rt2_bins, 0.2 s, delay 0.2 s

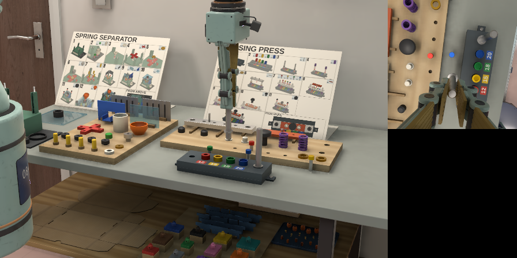R 675 102 185, 3 1 -100, -52 -85 -2, 15. Base. Camera 387 -1381 579, 12 94 -30, 99 -13 0

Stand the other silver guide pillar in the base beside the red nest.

0 102 123 119 128 128 128 243 128 128 128
